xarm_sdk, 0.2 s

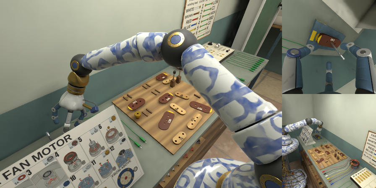R 670 100 131, 9 48 -87, 18 85 49, 68, tips 0 -40 147, 37 21 146, -37 21 147. Base. Camera 211 252 632, 43 -62 -65, -82 -58 0
arm.set_servo_cartesian([670.2, 100.3, 131.5, 150.8, -0.3, 168.5])
arm.set_gripper_position(405)
arm.move_thumb(0.0, -40.1, 146.6)
arm.move_index(37.3, 21.4, 146.3)
arm.move_middle(-36.7, 21.3, 146.6)
base.move(0.0, 0.0, 0.0)

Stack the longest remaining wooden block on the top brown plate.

arm.set_servo_cartesian([652.0, 48.8, 153.1, 151.8, -0.6, 166.0])
arm.set_gripper_position(419)
arm.move_thumb(0.0, -43.1, 146.6)
arm.move_index(37.8, 21.3, 146.1)
arm.move_middle(-37.0, 21.7, 146.6)
base.move(0.0, -0.2, 0.0)
